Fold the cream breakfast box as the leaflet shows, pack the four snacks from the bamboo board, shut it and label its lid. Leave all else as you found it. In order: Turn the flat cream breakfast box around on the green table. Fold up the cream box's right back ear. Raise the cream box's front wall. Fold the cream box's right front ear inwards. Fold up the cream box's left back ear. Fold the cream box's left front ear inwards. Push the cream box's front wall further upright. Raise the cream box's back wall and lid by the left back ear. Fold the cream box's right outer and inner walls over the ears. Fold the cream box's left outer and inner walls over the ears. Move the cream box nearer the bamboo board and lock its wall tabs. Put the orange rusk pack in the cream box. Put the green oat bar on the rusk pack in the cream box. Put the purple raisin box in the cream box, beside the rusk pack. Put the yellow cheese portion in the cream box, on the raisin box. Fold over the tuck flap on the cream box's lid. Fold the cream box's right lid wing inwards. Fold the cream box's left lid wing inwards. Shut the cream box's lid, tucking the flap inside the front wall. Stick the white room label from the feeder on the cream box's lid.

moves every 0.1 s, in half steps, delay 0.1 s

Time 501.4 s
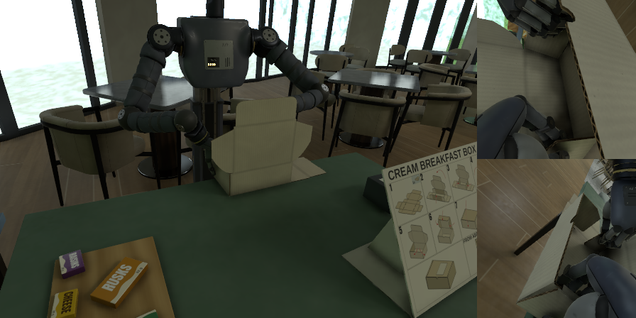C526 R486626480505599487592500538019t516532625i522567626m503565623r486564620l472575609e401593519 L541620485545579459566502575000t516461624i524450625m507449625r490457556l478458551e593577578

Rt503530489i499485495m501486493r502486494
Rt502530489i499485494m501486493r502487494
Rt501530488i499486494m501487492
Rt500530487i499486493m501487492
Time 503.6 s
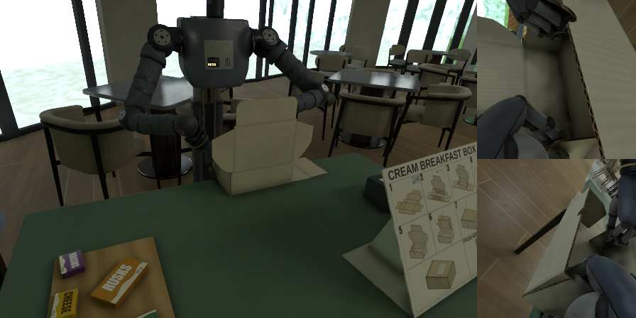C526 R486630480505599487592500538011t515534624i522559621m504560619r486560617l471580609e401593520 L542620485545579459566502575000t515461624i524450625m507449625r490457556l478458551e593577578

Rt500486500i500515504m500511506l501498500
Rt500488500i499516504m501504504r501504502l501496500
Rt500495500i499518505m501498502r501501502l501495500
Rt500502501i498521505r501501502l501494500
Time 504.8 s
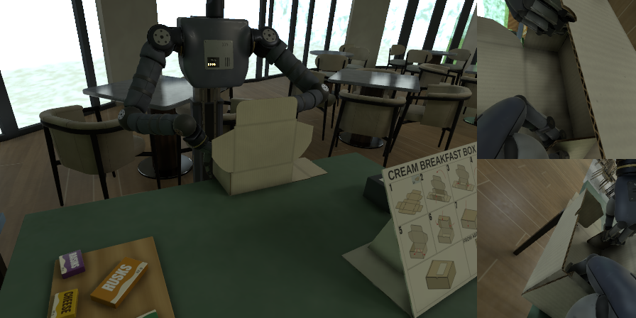C526 R486629479506599488592499538037t515525624i520586626m504568625r487568622l473571609e401593520 L542620485545579459566502575000t515461624i524450625m507450625r490457556l478458551e593577578

R500490500i502503499
R500480497497500500500i501489500
R500474497497500500500i500482500
R499480499i499482500
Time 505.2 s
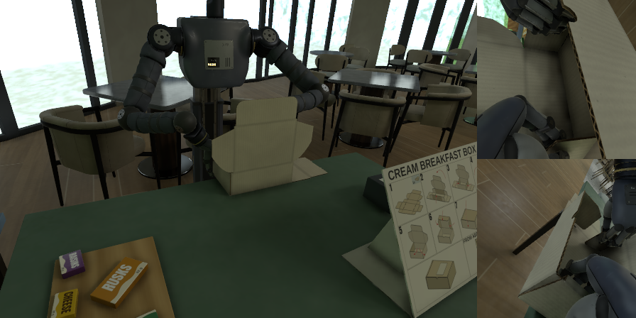C526 R486625479506599486592499538034t515525624i522580626m504568625r487568622l473571609e400592519 L542620485545579459566502575000t515461624i524450625m507450625r490457556l478458551e593577578

R499490499i499488499
hold
Ri500498500
hold
R508504490t500496500i500504500m500504500r500504500l500504500
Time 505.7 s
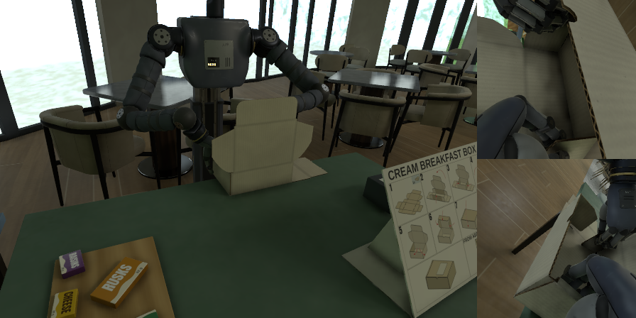C526 R486624479506599486592500538028t515525624i521569625m504568625r487568622l473571609e400592519 L542620485545579459566502575000t515461624i524450625m507450625r490457556l478458551e593577578

R520510474
R526514463501502501500
R523514463
R518514473501500501500
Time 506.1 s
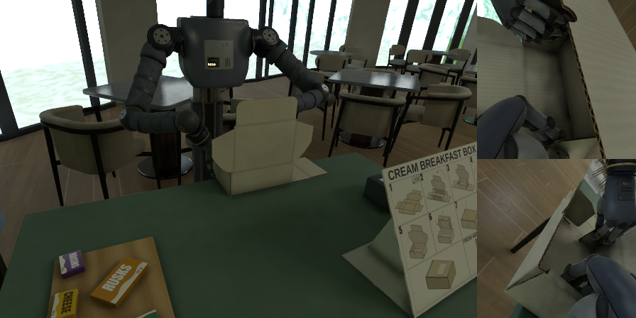C526 R490626474506599486593500538036t515521624i521572625m504572625r487572622l472575609e406591515 L542620484545579459566502575000t516461624i524450625m507450625r490457556l478458551e593577578

R512516481
R508518488
R503518494
R501518499
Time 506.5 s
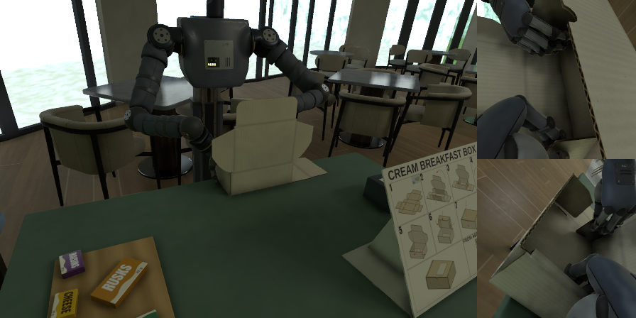C526 R492629470505599487593500538036t515521624i521572625m504572625r487572622l472575609e409591514 L542620485545579459566502575000t516461624i524450625m507450625r490457556l478458551e593577578

R499524499
R497526497i500502501
R494526497i500503502
Ri500504502
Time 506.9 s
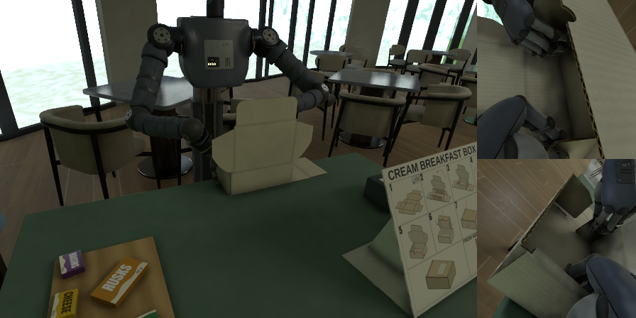C526 R493629470507599487592498538035t515521624i521569624m504572625r487572622l472575609e409591514 L542620485545579459566502575000t515461624i524450625m507449625r490457556l478458551e593577578

Ri500505502
Ri500506502
L502502496500500500500
Ri501507502
Ri501507502
